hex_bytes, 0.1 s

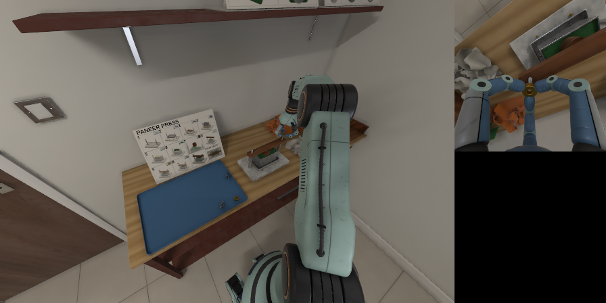R 308 535 648, 0 100 0, -86 0 50, 18, tips 0 -18 131, 14 8 131, -15 8 131. Base. Camera 712, 0 71 70, 100 0 0

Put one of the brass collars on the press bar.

80B80381281A7FC7FFF98800800800800800800800800800800800800
